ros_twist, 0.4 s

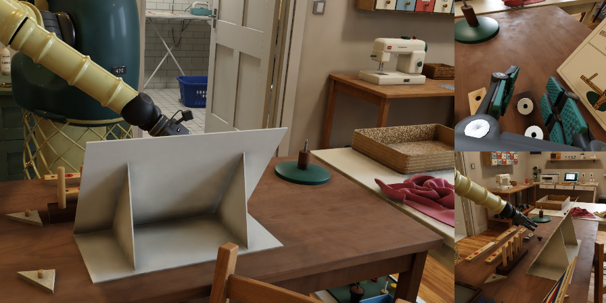R 811 -144 83, 59 54 -60, 55 -81 -19, 46. Camera 1692 -1020 567, -64 69 -33, 71 70 8

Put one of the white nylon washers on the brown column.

twist: {linear: {x: -0.009, y: -0.012, z: -0.005}, angular: {x: 0.03, y: -0.01, z: 0.06}}
gripper: {position: 0.046}
